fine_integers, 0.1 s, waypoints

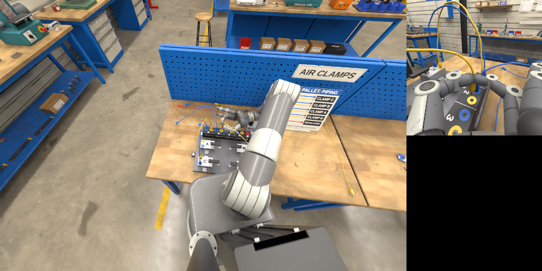R 513 -79 145, -7 100 -7, 100 6 -3, 0, tips 0 -14 159, 30 116 164, 0 6 162, -30 116 164. Base. Camera 7 144 890, 51 -10 -85, -19 -98 0
51265,-7916,14470,-12212,-12706,-11101,0,0,-1363,15891,3034,11626,16422,0,650,16170,-3034,11638,16412,0,0,0

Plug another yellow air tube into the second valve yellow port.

51151,-8505,13670,-12119,-12992,-11304,0,0,-879,15603,3034,11989,16072,0,-151,15659,-3034,12036,16065,0,-1,-5
